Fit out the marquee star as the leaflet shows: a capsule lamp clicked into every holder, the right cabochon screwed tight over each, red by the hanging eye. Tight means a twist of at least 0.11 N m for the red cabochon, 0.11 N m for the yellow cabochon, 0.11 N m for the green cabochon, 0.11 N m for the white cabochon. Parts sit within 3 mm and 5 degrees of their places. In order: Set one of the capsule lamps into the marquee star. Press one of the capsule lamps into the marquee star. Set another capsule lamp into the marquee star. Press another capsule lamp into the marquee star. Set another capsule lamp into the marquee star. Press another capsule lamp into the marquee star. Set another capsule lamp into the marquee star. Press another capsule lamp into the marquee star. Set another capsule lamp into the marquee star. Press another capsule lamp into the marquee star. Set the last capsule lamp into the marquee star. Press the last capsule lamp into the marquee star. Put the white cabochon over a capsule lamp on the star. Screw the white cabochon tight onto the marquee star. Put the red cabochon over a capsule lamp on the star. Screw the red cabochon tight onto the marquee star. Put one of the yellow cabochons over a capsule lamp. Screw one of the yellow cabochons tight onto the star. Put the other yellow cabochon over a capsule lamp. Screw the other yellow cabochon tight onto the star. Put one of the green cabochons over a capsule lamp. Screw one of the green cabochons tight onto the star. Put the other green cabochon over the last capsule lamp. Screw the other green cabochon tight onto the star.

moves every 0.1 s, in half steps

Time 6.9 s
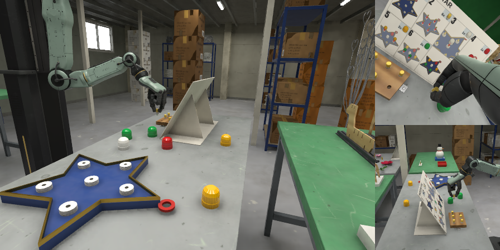C516 R464554501500600501595501469001t519541648i522569650m508553579r486550570e352520503

R491498390498508499500m500500497r500501497
R491500390498508499500m500501497
R491500390497510501500
R491500390497510501500r500501499
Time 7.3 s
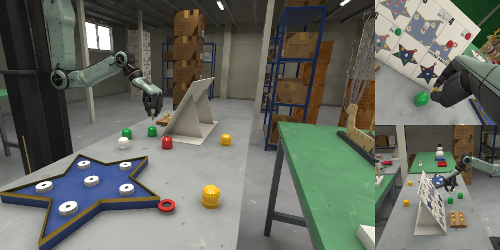C516 R462553476500600501593501463002t519541648i522569650m508554576r486551568e353520506

R491500390498510499500
R489502391498512499500
R489502391497512501500
R489500391497510501500
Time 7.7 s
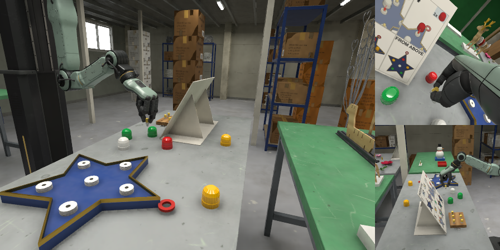C516 R460554452500600501589500455002t519541648i522569650m508554576r486551568e360521505

R487500391497510501500
R484500392497510501500
R484500392497510501500
R482500393497512501500
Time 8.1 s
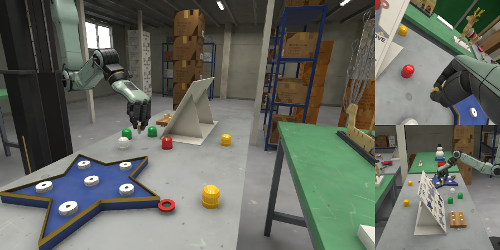C516 R457554428500600501586500449002t519541648i522569650m508554576r486551568e369521498

R479500394497512501500
R477500393498510499500
R475500392498510499500
R475498394497510501500
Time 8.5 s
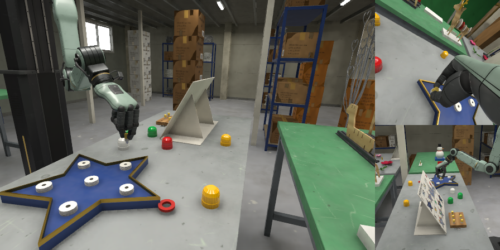C516 R452554404500600501582500442002t519541648i522569650m508554576r486551568e376519486

R474498396497510501500
R476500397498510499500
R477500395498510499500
R475498394497508501500
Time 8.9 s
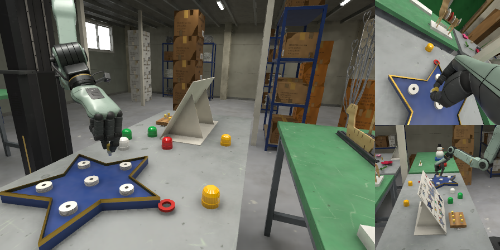C516 R447554380500600501577500437002t519541648i522569650m508554575r486551568e381514472

R475498394499508502500
R475502394497508501500
R475504394498508499500
R477508399498506499500
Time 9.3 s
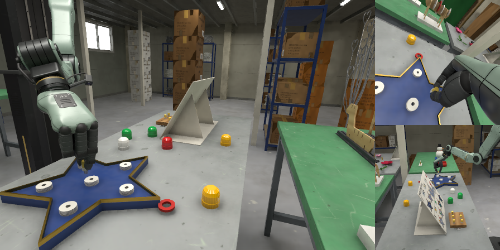C516 R441554356500600501574501433002t519541648i522569650m508554575r486551568e384506454

R479514409497504501500
R485522433497504501500
R492524462
R498516484
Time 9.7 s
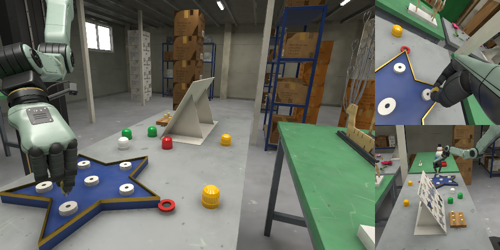C516 R438559343500600501573501431002t519541648i522569650m508554575r486551568e385497441

hold
hold
R501500503498502499500
hold
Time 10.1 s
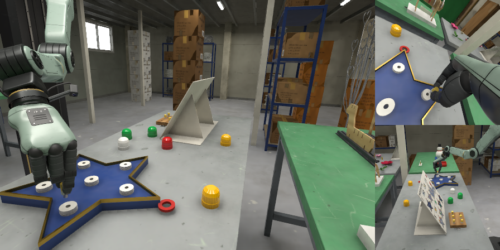C516 R438559343500600500572500430002t519541648i522569650m508554575r486551568e385497442

hold
R503516499
R503530499
R503526499
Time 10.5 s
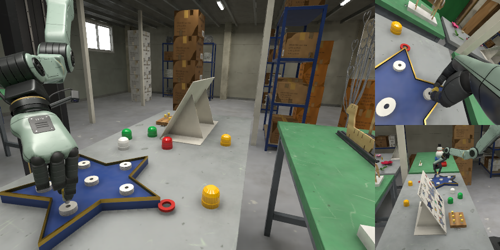C516 R439564343500600500572500430002t519541648i522569650m508554575r486551568e385497441

R500516500
R500512500
R499512502
R500508500
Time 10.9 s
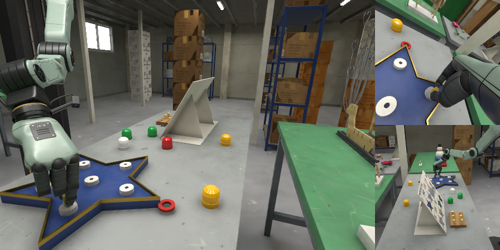C516 R439566343500600500572500430002t519541648i522569650m508554575r486551568e385497441

hold
hold
hold
R500500500t501505499i501496499
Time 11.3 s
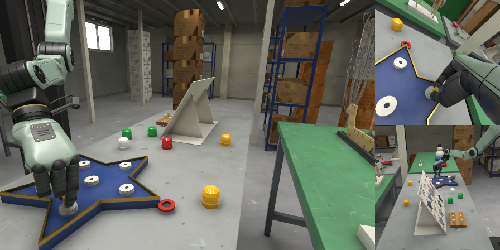C516 R439567343500600500572500430002t519541648i522569650m508554575r486551568e385497441

R500502500t500501500i500500501
Rt500499500i500501500
hold
Rt500499500i500501499
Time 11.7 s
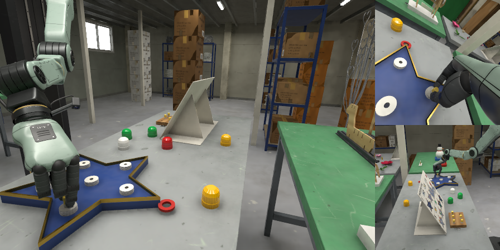C516 R439567343500600500572500430004t519539649i522571650m508554575r486551568e385496441

Rt500499500
Rt500497500i499503500
hold
Rm500500502r500499502
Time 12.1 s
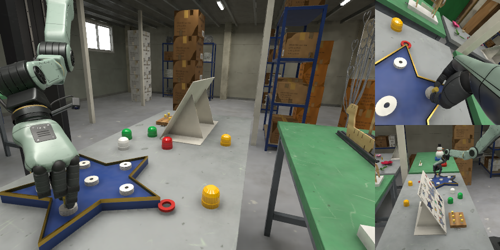C516 R439567343500600500572500430008t519537649i521573650m508554575r486551568e385496441

R500496500i500502500m500499506r500499506
R499480502t500497500i499505500m500497507r500497508
R498464506m500499508r500498508
R488464512r500499506
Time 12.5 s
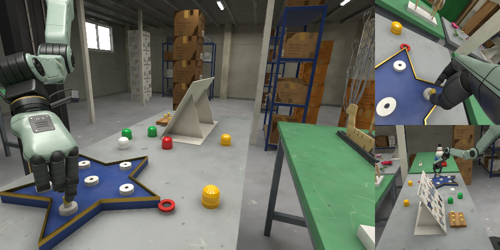C516 R438562343500600499572499430012t519534649i520578650m508552584r486548576e385498442

R482478518m500501505r500500504
R482494518
R485506515
R492518510m499500503
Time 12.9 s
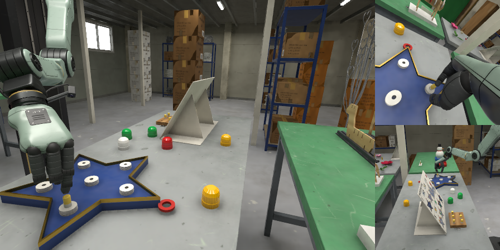C516 R434561347500600499572499430013t519534649i520579650m508552587r486548579e382501446

R497528503
R500528500
R497534503i500502501
R496534505i499504501
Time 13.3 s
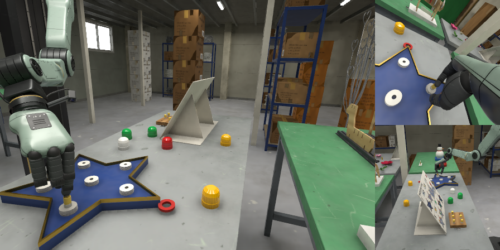C516 R435563347502600498572497431011t519534649i521576649m508552590r486548579e382501446

R496530505
R496510505i499506502
R496490505
R499488502i499505502
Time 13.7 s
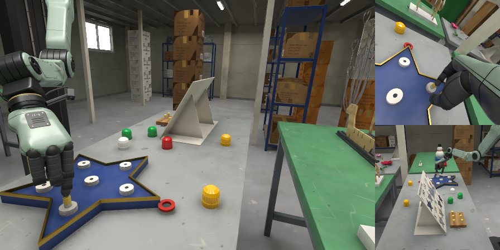C516 R434562347501600499572499430014t519534649i520581651m507552590r486548579e382502447

Ri499501500
Ri500498499
hold
R501496503
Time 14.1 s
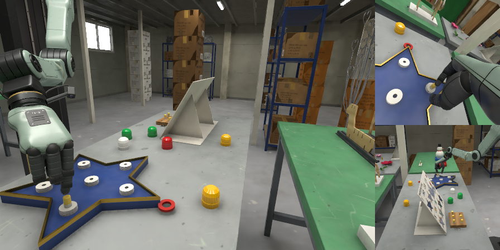C516 R434561347500600500572500430013t519534649i520579650m507552590r486548579e382502447

R502486510
R507476525
R514476556500502500500
R521484585
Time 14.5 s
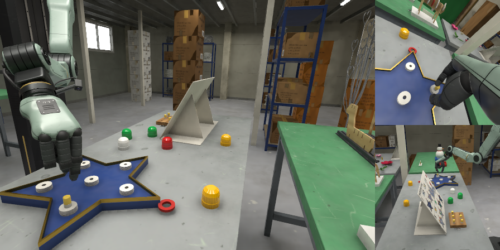C516 R436556356500600499571499430013t519533649i520579650m507552590r486548579e382506452

R528492600500504500500
R528498605502506501500
R527502607502504501500
R527502607502504501500
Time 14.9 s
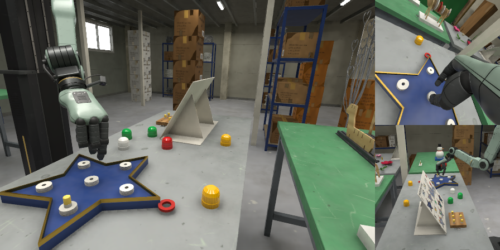C516 R442556379500600499569499427013t519533649i521579650m507552590r486548579e379515471

R527502607502506501500
R527500607502506501500
R529500607503506499500
R530502606503508499500
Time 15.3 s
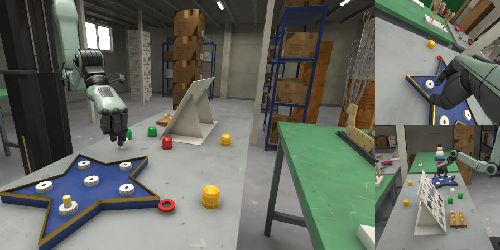C516 R448555403500600499564499424013t519533649i521579650m507552590r486548579e375519488

R528502605502508501500
R528502605502506501500
R528502605502506501500
R527502607502506501500
